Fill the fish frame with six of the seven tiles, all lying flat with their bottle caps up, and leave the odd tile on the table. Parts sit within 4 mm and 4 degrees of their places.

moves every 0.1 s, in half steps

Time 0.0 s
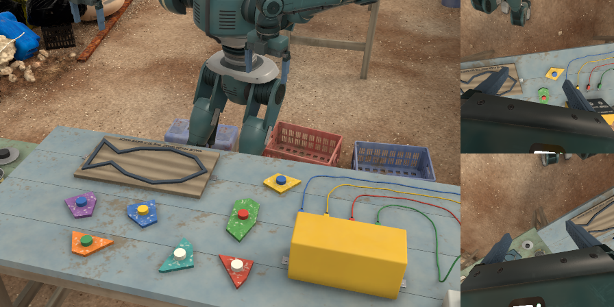C536 R377664656500600501582500443110e380612730 L523672579499600499582500443110e593616605

hold
B501501501
B505505505
B510511510
B515517516
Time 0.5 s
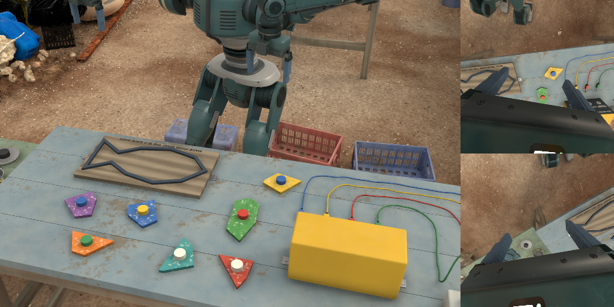C536 R378664652500600500583500444110e380612726 L524672577500600499583500444110e595616603

B520523520
B524527524
B527531528
B530533531
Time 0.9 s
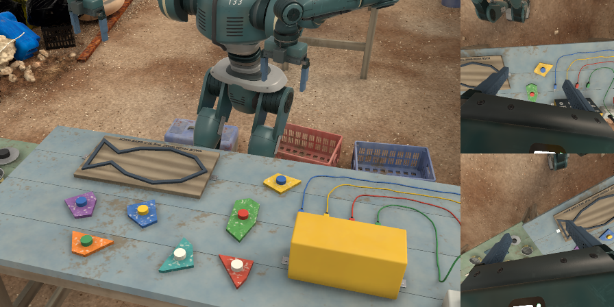C536 R385664629500600501587500450110e382612704 L536672565500600499587500450110e605616596

B532536533
B533538535
B533539536
B533539535
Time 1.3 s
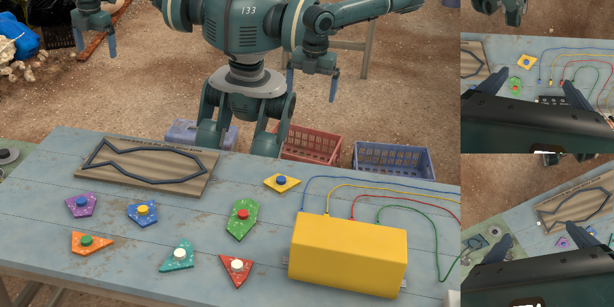C536 R397664598500600501591500459110e386612671 L554672549500600499591500459110e619616587

B533538534
B531535532
B529532530
B525529527
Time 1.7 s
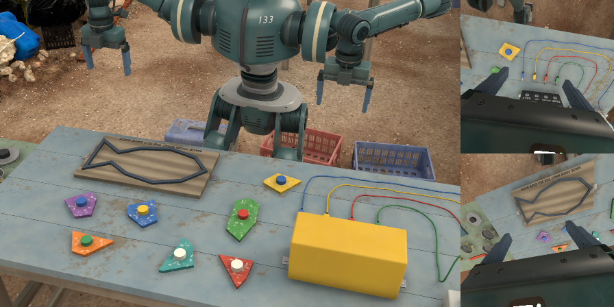C536 R412664569500600501595500468110e394612641 L573672535500600499595500468110e634616579

B522525523
B518520519
B514515514
B508509509
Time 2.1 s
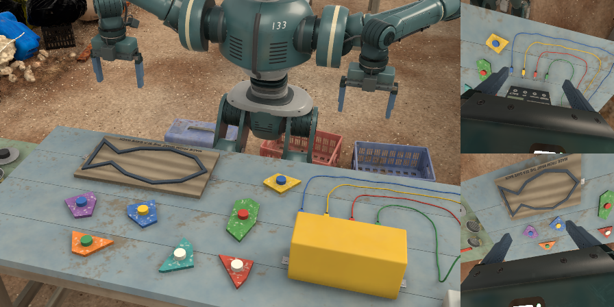C536 R422664552500600501596500473110e400612624 L584672528500600499596500473110e643616576

B503504503
hold
hold
hold
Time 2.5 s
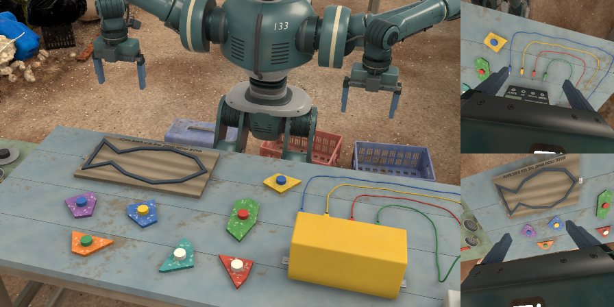C536 R423664551500600501597500474110e400612622 L585672527500600499597500474110e644616575

hold
hold
hold
E498501
E481506
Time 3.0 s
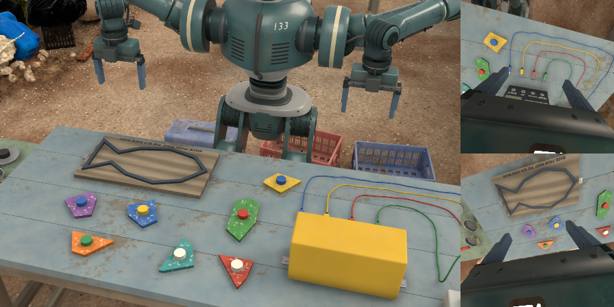C536 R423664551500600501597500474110e400612622 L586672527500600499597500474110e644616575

E452516
E420527
E399535
E396536
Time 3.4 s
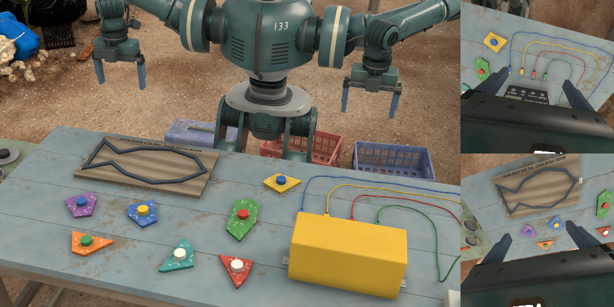C536 R423664551500600501597500474110e400612622 L586672527500600499597500474110e644616575

E415530
hold
hold
hold
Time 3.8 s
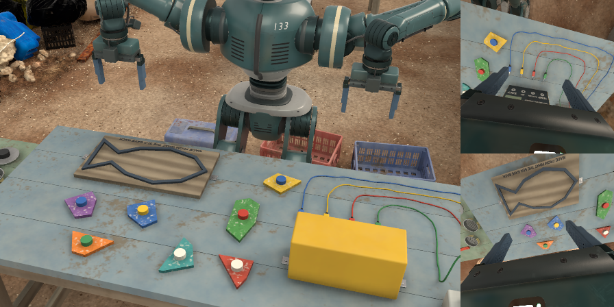C536 R423664551500600501597500474110e400612622 L586672527500600499597500474110e644616575

hold
hold
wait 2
R500502500 L500502500
R500510500e500510500 L500510500e500510500
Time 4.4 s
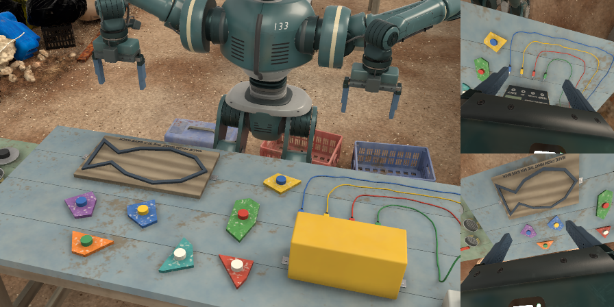C536 R423664551500600501597500474110e400612622 L586672527500600499597500474110e644616575

R500524500e500524500 L500524500e500524500
R500538500e500538500 L500538500e500538500
R500548500e500544500 L500548500e500546500
R500556500e498550501 L500556500e501550498
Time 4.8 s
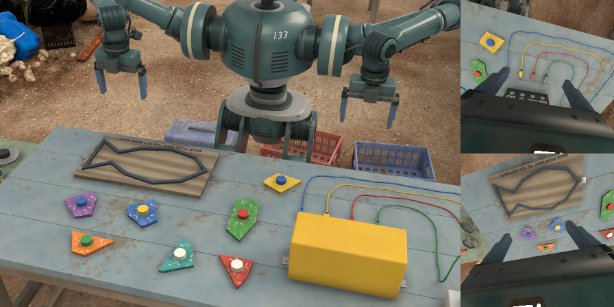C536 R423673551500600501597500474110e400619622 L586681527500600499597500474110e644623575

R500552500e498548501 L500552500e501548498
R500544500e500544500 L500544500e500544500
R500544500e500544500 L500544500e500544500
R500542500e500544500 L500542500e500542500
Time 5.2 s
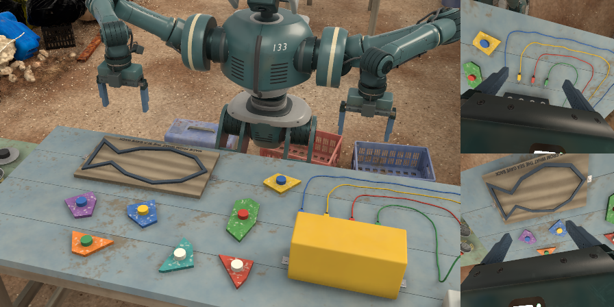C536 R423683551500600501597500474110e400629622 L586691527500600499597500474110e644632575

R500540500e500542500 L500542500e500542500
R500540500e500540500 L500540500e500542500
R500540500e500540500 L500540500e500540500
R500540500e500540500 L500540500e500540500
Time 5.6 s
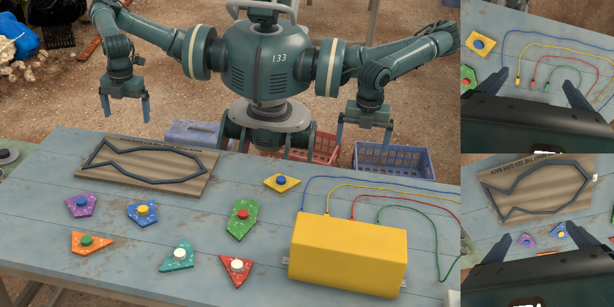C536 R423691551500600501597500474110e400638622 L586700527500600499597500474110e644641575

R500536500e500540500 L500536500e499538502
R500528500e502538499 L500528500e499536502
R500514500e502522499 L500514500e499522502
hold
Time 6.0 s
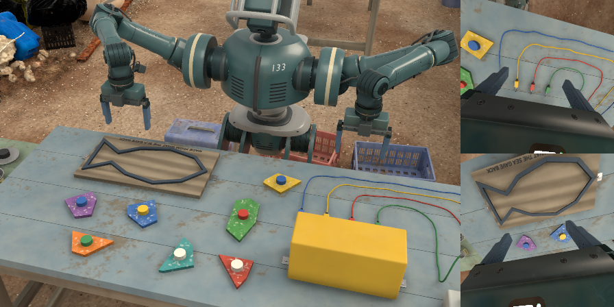C536 R423696551500600501597500474110e400645622 L586705527500600499597500474110e644648575

R500500500
hold
hold
hold
R498500501
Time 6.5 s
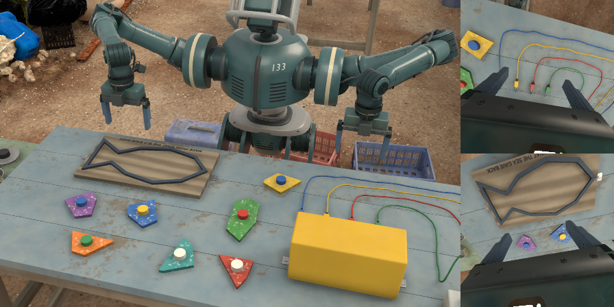C536 R423696551500600501597500474110e400645622 L586705527500600499597500474110e644648575

R492498500498504499500
R484496500495512497500
R473492501495518495500
R466490503492524494500e495510526
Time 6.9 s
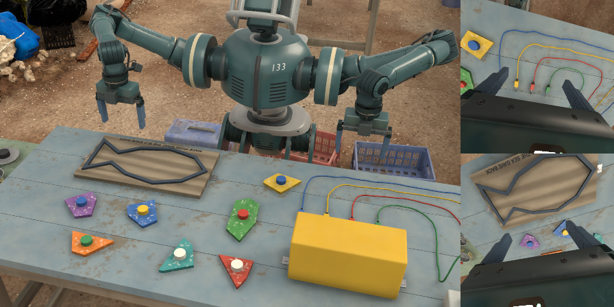C536 R419695551503600497594497465110e399646624 L586705527500600499597500474110e644648575

R455490504490528492500e493512535
R448490508487534491500e490520540
R440490508486540487500e486530541
R435494512486544485500e485538544
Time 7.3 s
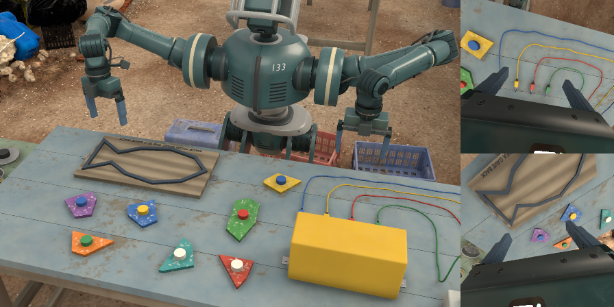C536 R408693553509599486581485443110e397651632 L586705527500600499597500474110e644648575

R431498513486548481500e485544544
R429504513485550477500e487550543
R429512513484552473500e487562543
R433520512485552469500e487570535
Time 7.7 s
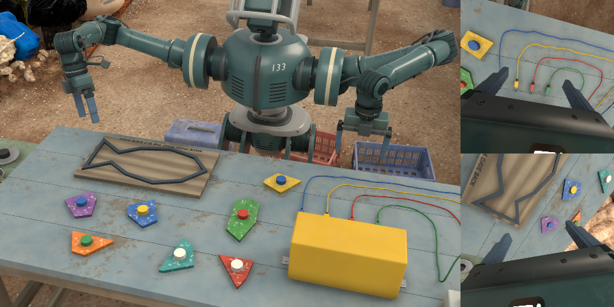C536 R393694555518594471550466421110e394662642 L586705527500600499597500474110e644648575

R438530507486552464500e488574526
R446542498489550461500e489584513
R455550487490548457500e487588499
R466560476494546454500e492588488
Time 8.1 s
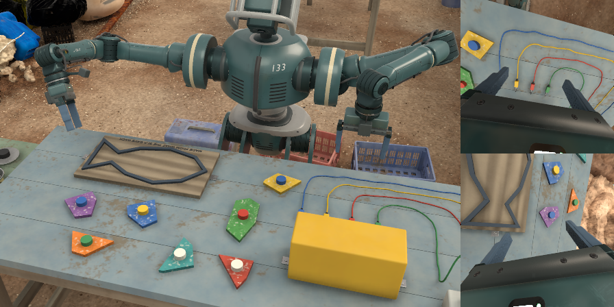C536 R382703554532583455507451413110e392679645 L586705527500600499597500474110e644648575

R481564460498542453500e496590472
R499568442501538452500e500590454
R517568425505532451500e504582439
R534564412510526452500e509572425
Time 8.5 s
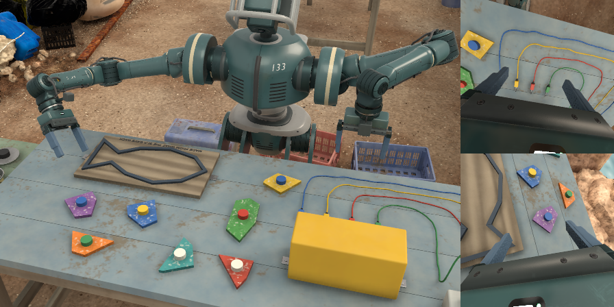C536 R384717541546571447467458416110e392698636 L586705527500600499597500474110e644648575

R553554398511520456500e511558412
R573542389514516461500e517548404
R586528383518512466500e523532394
R600514379519508470500e528518389
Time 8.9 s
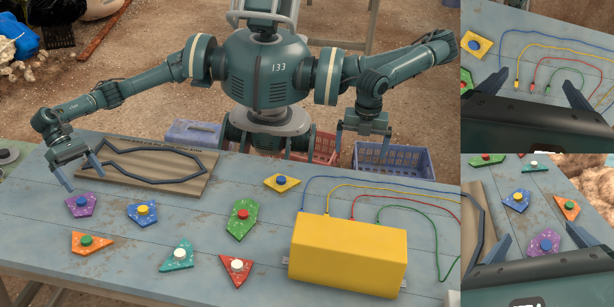C536 R400725517560562449449480416110e395708615 L586705527500600499597500474110e644648575

R608502381520504476500e533502387
R618498387526504482500e541488383
R624500393531506492500e548476387
R626504406535508499500e554468394
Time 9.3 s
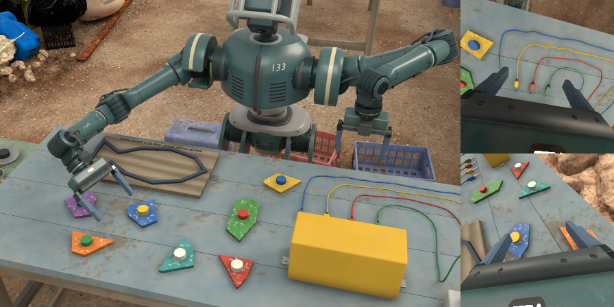C536 R425725494565565460446503416110e404706591 L586705527500600499597500474110e644648575

R619504418535512507500e557462404
R607502429533514514500e561458413
R596496441528516517500e559452426
R583490448522518521500e557448437
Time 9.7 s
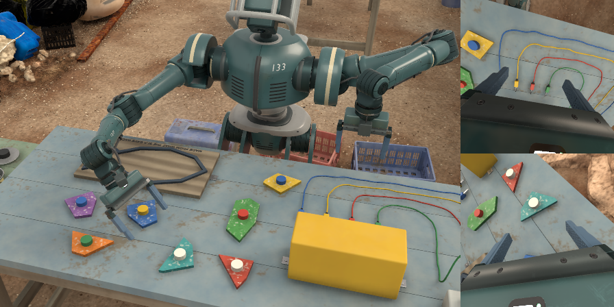C536 R447725480554579470436515424110e417697572 L586705527500600499597500474110e644648575

R570484454518518522500e560448446
R560480461513518523500e556450454
R549478468508518523500e550456463
R538476473506516521500e546458471
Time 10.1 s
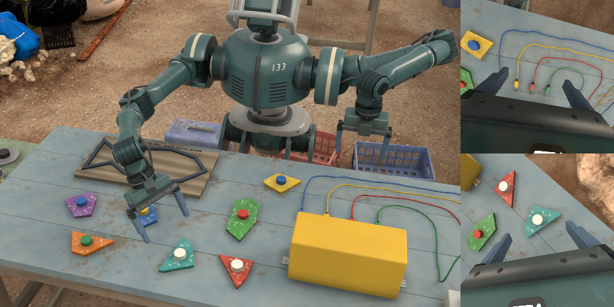C536 R459721472536589472425510435110e429686562 L586705527500600499597500474110e644648575

R529476478503514518500e541464476
R524480481500512516500e535472482
R517482485499510513500e526476489
R512486491498508509500
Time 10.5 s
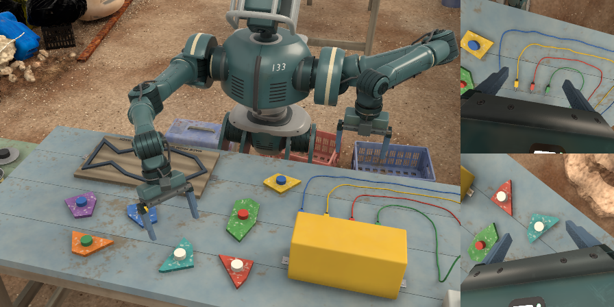C536 R463717468523592470419501442110e436680558 L586705527500600499597500474110e644648575

R507492494499504504500
R503498497501502502500
hold
R500500500
hold
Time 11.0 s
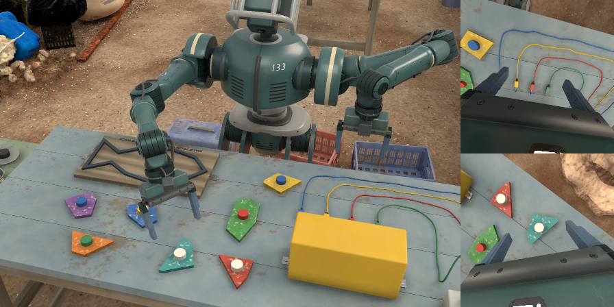C536 R464716468521593469418500443110e438679557 L586705527500600499597500474110e644648575

R500502500500500500460 L501500498500500500460
R500522500500500500460 L515500477500500500460
R501548502500500500460 L533500454500500500460
R502572501500500500460 L547500431500500500460
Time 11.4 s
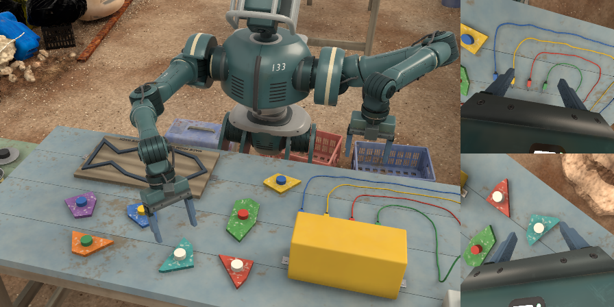C536 R464722468521593469418500443083e437681557 L590705521500600499596500474084e644649574

R502578501500500500460 L555500421500500500460
R501564502500500500466 L550500426500500500464
R500542500 L538500442
R502520499 L522500467
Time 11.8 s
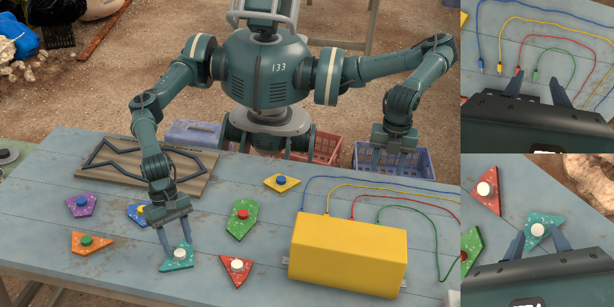C536 R464734468521593469418500443047e436688558 L599705507499600500596501474048e642649570

R502510499
R500504500
hold
hold
hold
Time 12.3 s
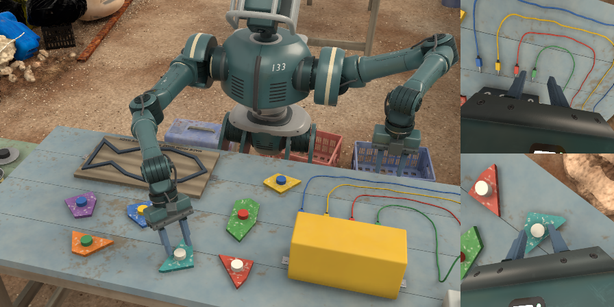C536 R464735468521593469418500443044e436688558 L600705507500600500596500474044e642649569

R501510498
R501518496
R501520496
R499514498
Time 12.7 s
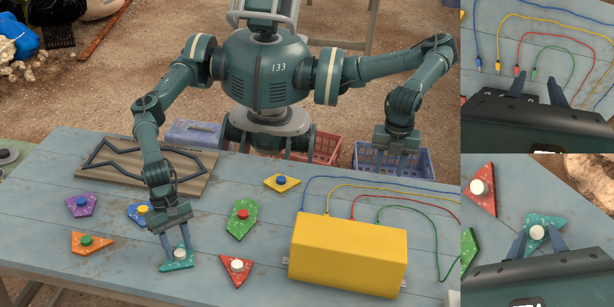C536 R465738467522593469418500443044e437690558 L600705507500600500596500474044e642649569

R500508500
hold
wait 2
R500500500500500500460
R500500500500500500460
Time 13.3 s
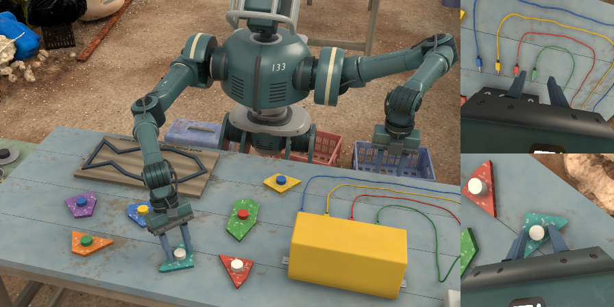C536 R465739467522593469418500443042e437690558 L600705507500600500596500474044e642649569

R500500500500500500460
hold
hold
hold
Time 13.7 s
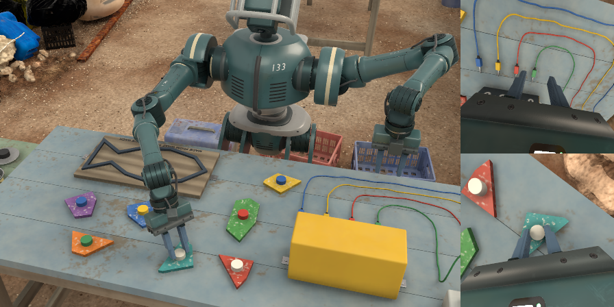C536 R465739467522593469418500443028e437690558 L600705507500600500596500474044e642649569

R500490500
R500474500
R499452513500498500500
R501434533500496500500
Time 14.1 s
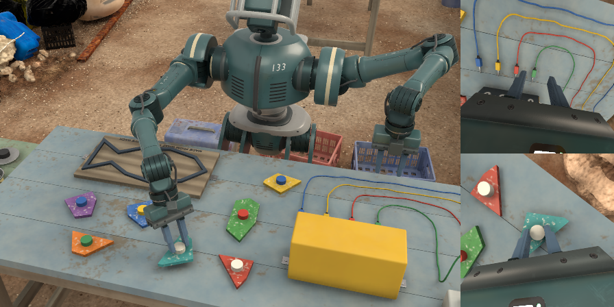C536 R465732469522593470419500442028e436688558 L600705506500600500596500474044e642649569

R500436560500494500500
R500456589500490500500
R498478613500488500500
R497492627502486499500
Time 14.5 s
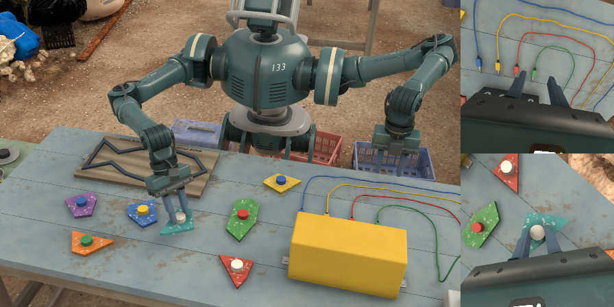C536 R464724488523593470423499437028e419686568 L600705507499600500596500474044e642649569

R499500633502484499500
R500502635502482499500
R500502637502482499500
R500502637502482499500
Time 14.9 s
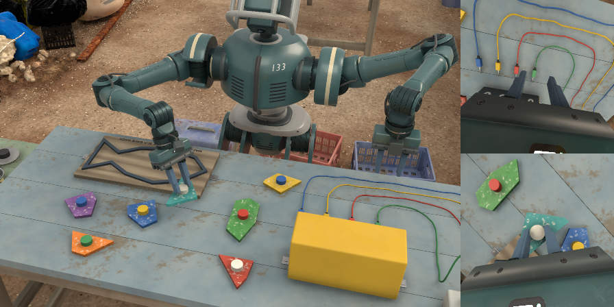C536 R464724517527593473431499428028e403687586 L600705507499600500596500474044e642649569

R498502637502482499500e449496593
R498502635502484499500
R499506633502486499500
R501514624502488499500
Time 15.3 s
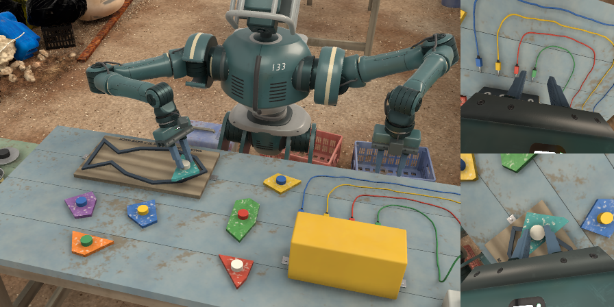C536 R464725545529593476439499421028e394687605 L600705507499600500596500474044e642649569

R499522604502492499500
R499526565
R499524527
R500518506
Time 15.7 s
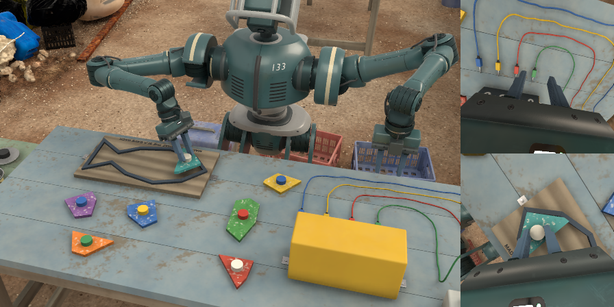C536 R463730556530593478441500419028e391687618 L600705507499600500596500474044e642649569

R500510500
hold
hold
R502506499500496500500
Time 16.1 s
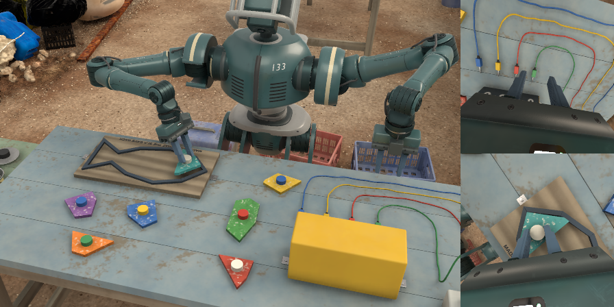C536 R463730556530593478441500419028e391688618 L600705507500600500596500474044e642649569

R502510501
R501514502500496500500
R500514500
R500514500
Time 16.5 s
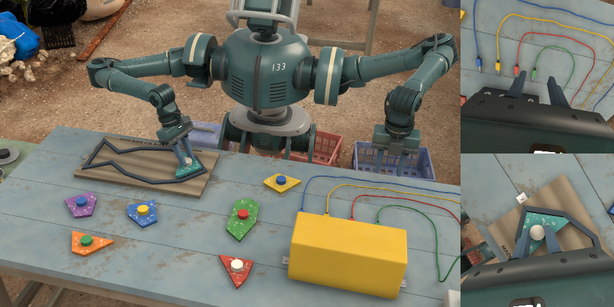C536 R464733556531593479443500418028e391689618 L600705507500600500596500474044e642649569

R502512499
R504512499
R506508498
R506504498
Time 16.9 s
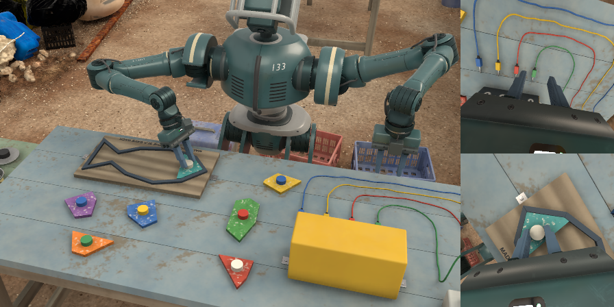C536 R464735556531593479443500418028e391689618 L600705507500600500596500474044e642649569

hold
hold
R502504499500500500516
hold
R500502500
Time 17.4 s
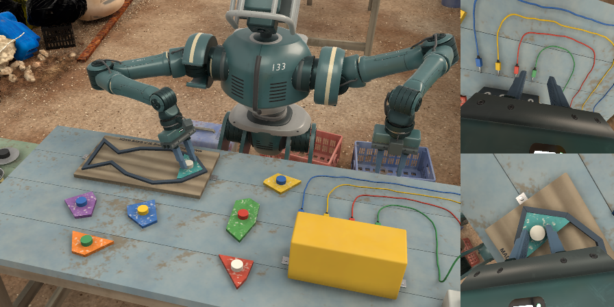C536 R465736556531593479443500418040e391690617 L600705507500600500596500474044e642649569

hold
R498490501
R500474500
R514466484501508502500
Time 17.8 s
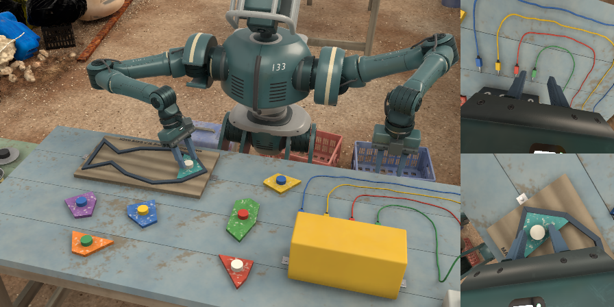C536 R465733556531593479443500418044e391689617 L600705507500600500596500474044e642649569

R535466453504522505500e517490412
R556476425510544508500e541490360
R567488405515568510500e569486334
R574498401520584511500
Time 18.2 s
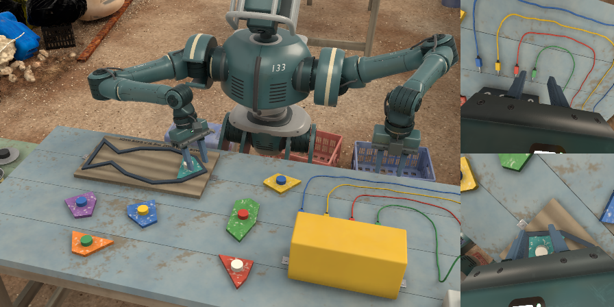C536 R474728542519596478421501438044e400687592 L600705507500600500596500474044e642649569

R575500403522590511500
R574502407523592508500
R576502407524592504500
R579506404525588499500
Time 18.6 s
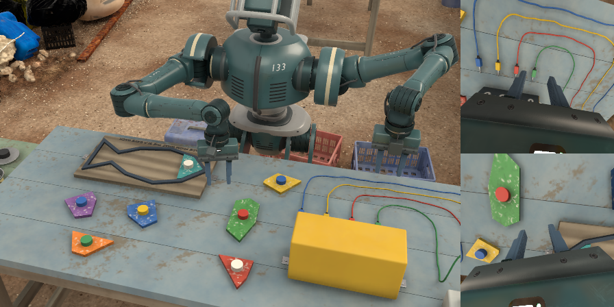C536 R490728522500599488400500500044e424684564 L600705507500600499596500474044e642649569

R581510403522580496500
R570520416515560496500
R547530444507532496500
R523530469
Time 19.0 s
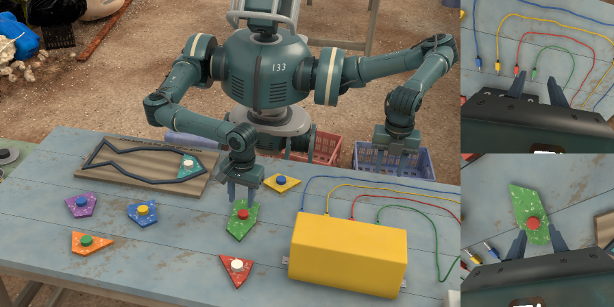C536 R504731507499600500408499540044e448684554 L600705506500600500596500474044e642649569

R506522486
R501512496
R500506500
hold
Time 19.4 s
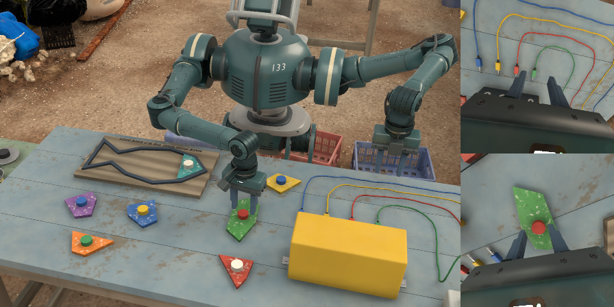C536 R506735504500600500409500542044e449686553 L600705507500600500596500474044e642649569

hold
hold
R496512501
R492524502
R494526500
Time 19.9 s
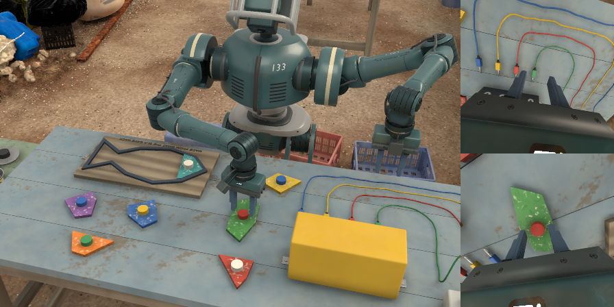C536 R505737504500600500409500542044e448687554 L600705507500600500596500474044e642649569

R498518501
R500508500
hold
hold
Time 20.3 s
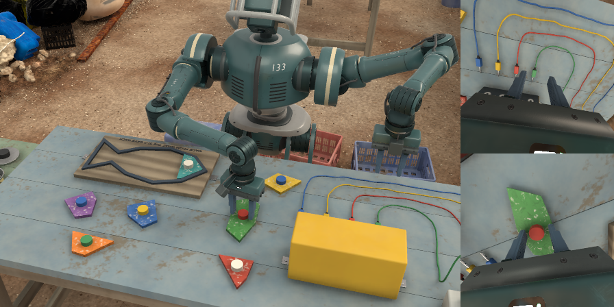C536 R504740504500600500409500542044e448688554 L600705507500600500596500474044e642649569

hold
R500500500500502500460
R500500500500502500460
R500500500500500500460
R500500500500500500467
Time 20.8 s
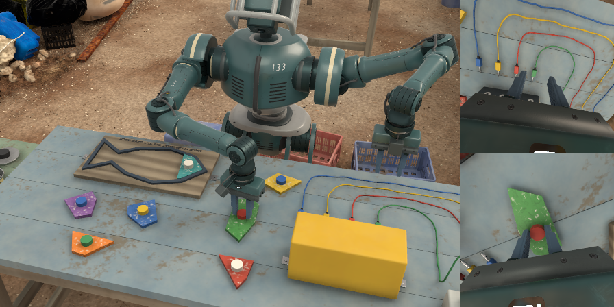C536 R505740504500600500409500542030e448688554 L600705507500600500596500474044e642649569

hold
hold
R500492500
R500476500
